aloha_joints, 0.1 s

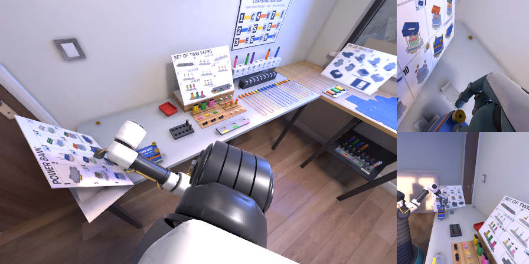R joints 8 12 123 -4 -95 25, 433 -315 103, 0 -1 -100, 91 -41 1, 13, tips 10 27 125, 23 65 126, 6 44 69, -10 42 61, -22 41 56. Torso joints 348. Base. Head -69 47. Camera 37 -78 647, 22 -63 -74, -93 -36 3
[0.131, 0.218, 2.154, -0.069, -1.660, 0.436, 0.13, 0.010, 0.027, 0.125, 0.023, 0.065, 0.126, 0.006, 0.044, 0.069, -0.010, 0.042, 0.061, -0.022, 0.041, 0.056, 0.348, 0.000, 0.000, 0.000, -1.201, 0.820]

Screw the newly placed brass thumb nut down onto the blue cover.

[0.131, 0.218, 2.154, -0.070, -1.660, 0.436, 0.02, 0.002, 0.035, 0.124, 0.031, 0.057, 0.125, 0.006, 0.044, 0.069, -0.010, 0.042, 0.061, -0.022, 0.041, 0.056, 0.348, 0.000, 0.000, 0.000, -1.201, 0.820]
